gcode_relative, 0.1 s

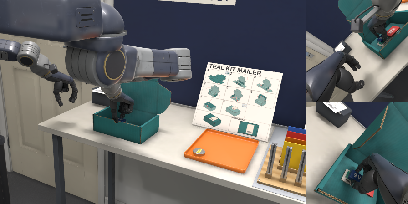R 542 24 842, 0 0 -100, 100 -3 0, 11, tips 14 29 124, 15 65 125, 7 45 63, -10 43 56, -22 41 51. L 442 203 914, 9 -1 -100, -96 26 -9, 34, tips 15 -22 125, 24 -71 125, 6 -71 125, -10 -40 66, -21 -39 60. Base. Camera -469 -616 1344, 85 41 -33, 45 -89 5

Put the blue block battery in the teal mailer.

T1 G91 G1 X0.2 Y-0.3 Z-5.1 A0.0 B0.0 C0.0 S0.0
T2 G91 G1 X0.0 Y0.0 Z0.0 A0.0 B0.0 C0.0 S33.6
